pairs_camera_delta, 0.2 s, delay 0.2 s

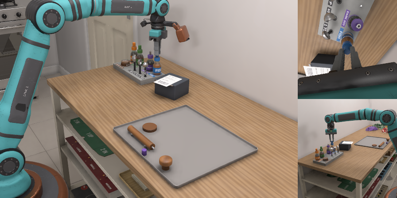R 42 -233 1696, 0 90 44, 37 -41 83, 16. Base. Camera 680, 0 -90 -44

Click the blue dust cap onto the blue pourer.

position x=+0 y=+4 z=+2 rotation rx=-0.1 ry=+0.0 rz=+0.0 grip=+13 | base forward=+0 left=+0 turn_left=+0.0
